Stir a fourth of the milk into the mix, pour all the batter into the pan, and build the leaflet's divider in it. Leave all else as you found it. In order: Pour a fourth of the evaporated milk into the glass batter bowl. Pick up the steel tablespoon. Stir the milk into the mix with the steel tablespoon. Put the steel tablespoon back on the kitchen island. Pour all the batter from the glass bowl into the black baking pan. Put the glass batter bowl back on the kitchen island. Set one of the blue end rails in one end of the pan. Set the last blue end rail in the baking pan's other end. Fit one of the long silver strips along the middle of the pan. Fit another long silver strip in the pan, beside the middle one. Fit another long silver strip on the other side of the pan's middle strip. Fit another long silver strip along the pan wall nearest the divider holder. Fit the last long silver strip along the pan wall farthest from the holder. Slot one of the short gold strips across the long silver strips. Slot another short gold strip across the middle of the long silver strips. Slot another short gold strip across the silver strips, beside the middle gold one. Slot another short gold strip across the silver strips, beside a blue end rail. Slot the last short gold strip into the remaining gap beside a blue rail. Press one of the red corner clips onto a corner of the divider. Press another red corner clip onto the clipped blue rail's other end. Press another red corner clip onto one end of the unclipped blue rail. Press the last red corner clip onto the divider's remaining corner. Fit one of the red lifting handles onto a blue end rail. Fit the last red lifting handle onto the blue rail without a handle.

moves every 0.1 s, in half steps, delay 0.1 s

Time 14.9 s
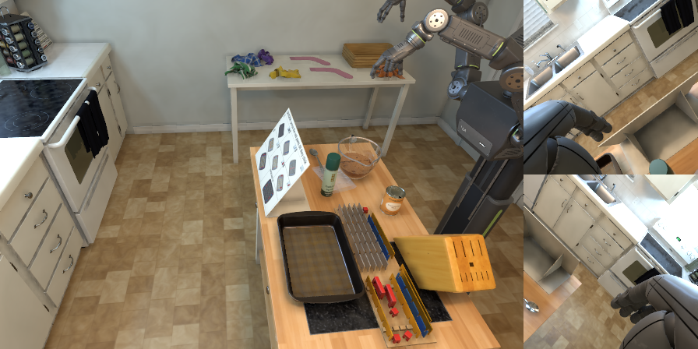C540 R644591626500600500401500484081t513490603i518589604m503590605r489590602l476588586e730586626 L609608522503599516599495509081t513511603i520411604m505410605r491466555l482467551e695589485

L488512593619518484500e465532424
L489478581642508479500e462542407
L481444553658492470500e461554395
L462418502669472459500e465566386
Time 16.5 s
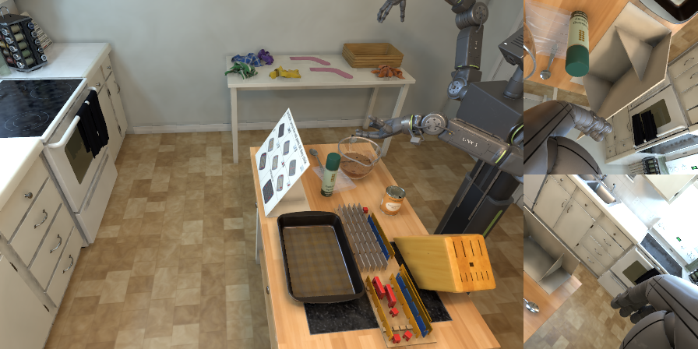C540 R644591626500600500401500484081t513490603i518589604m503590605r489590602l476588586e730586626 L589637480403484521504413451081t513511603i520411604m505410605r491466555l482467551e693633423

L536542494512502469500
hold
hold
L504500500500500498500
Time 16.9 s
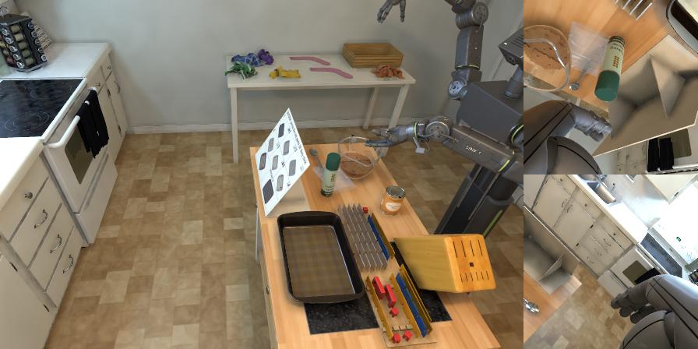C540 R644591626500600500401500484081t513490603i518589604m503590605r489590602l476588586e730586626 L594645479402500521488418445081t513511603i520411604m505410605r491466555l482467551e696637419

hold
hold
hold
hold
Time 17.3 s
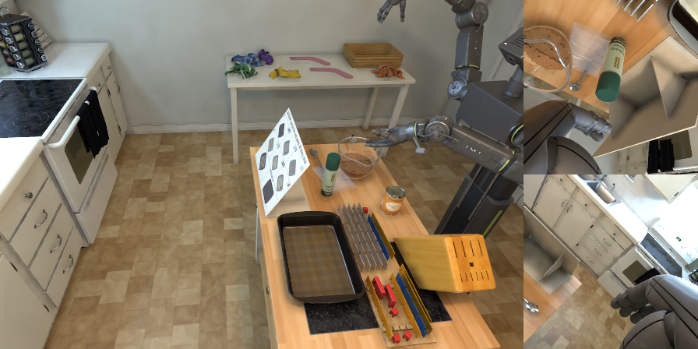C540 R644591626500600500401500484081t513490603i518589604m503590605r489590602l476588586e730586626 L594645479402501520488418445081t513511603i520411604m505410605r491466555l482467551e696637419

L504498498
L506498498
hold
hold
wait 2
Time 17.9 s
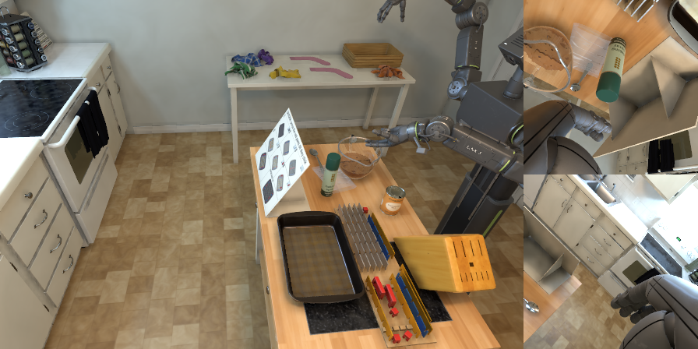C540 R644591626500600500401500484081t513490603i518589604m503590605r489590602l476588586e730586626 L595645479402501520488418445081t513511603i520411604m505410605r491466555l482467551e696637419

Rt500498500i500503499m500501500
Rt500492496i500509495m500506497r500503499l500501499
Rt498486492i500514492m500513493r500509495l499506496
Rt500483488i500517487m500517488r500515490l499509493
Rt499486489i500515489m500512491r500515489l498516486
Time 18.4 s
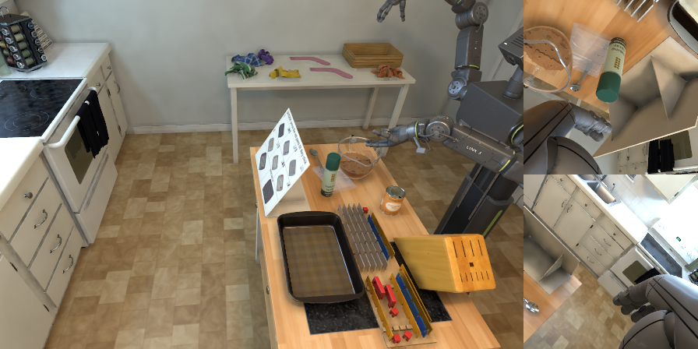C540 R644591626500600500401500484081t512483600i518595602m503595603r489593601l476588586e730586626 L595645479402501520488418445081t513511603i520411604m505410605r491466555l482467551e696637419

Ri500510491m500510491l499512489
Rt500496496i500504495r500508494
Rt501499498m500504497l499504495
Rl499503497
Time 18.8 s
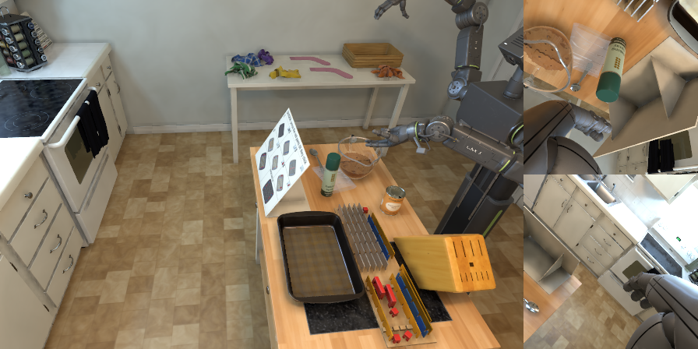C540 R644591626500600500401500484081t511469589i518610590m503609591r489608590l475603573e730586626 L595645479402501520488418445081t513511603i520411604m505410605r491466555l482467551e696637419

R502500500500498502500t501500500
R500498498500494504500
R498498494501486510500
R497498492503478514500
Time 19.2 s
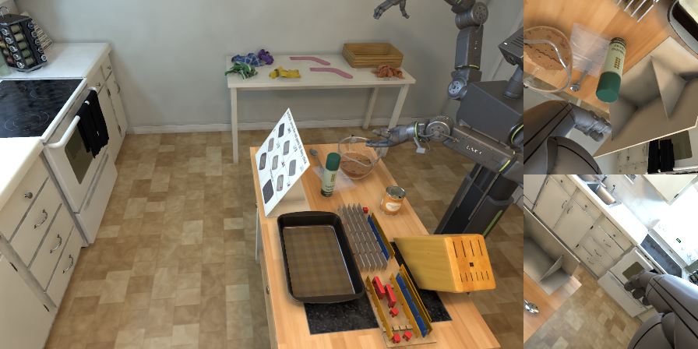C540 R643591626499600500402499483081t513469589i518610589m503611591r489611588l474605570e730586627 L595645479402501520488418445081t513511603i520411604m505410605r491466555l482467551e696637419

R494498494501474520500e499532542
R494502502498474524500
R495514516492478526500e498562568
R494528532485484523500e495576574
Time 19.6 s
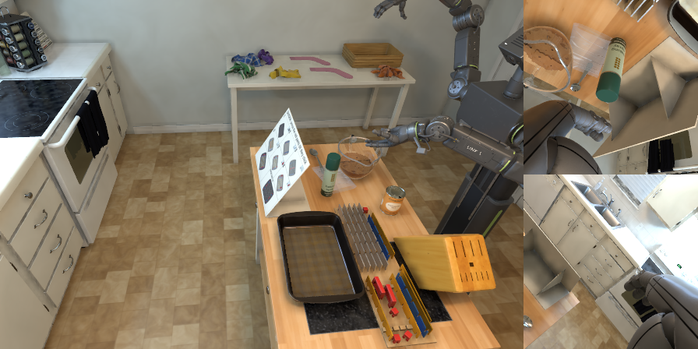C540 R642591625489599500406489469081t513469589i518610589m503611591r489611588l474605570e730591633 L595645479402501520488418445081t513511603i520411604m505410605r491466555l482467551e696637419

R489542541479488521500e489592579
R483554541473492518500e481604579
R474560530471492518500e471618576
R465564514469488520500e456628569
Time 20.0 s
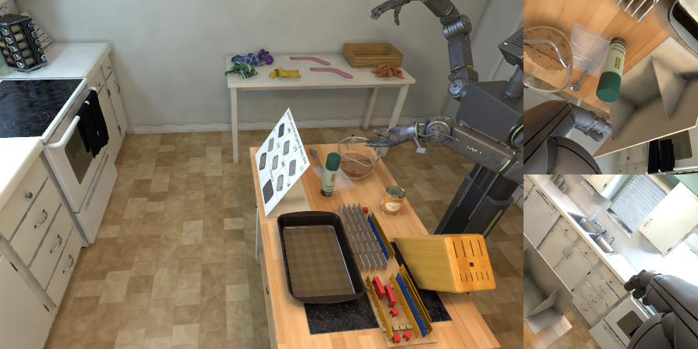C540 R639597631476596488411473464081t513469589i518610589m503611591r489611588l474605570e729606646 L595645479402501521488418445081t513511603i520411604m505410605r491466555l482467551e696637419

R456560491468484524500e440638558
R448554467466482526500e423644543
R442544440466478528500e404644524
R432548408463476520500e386640499
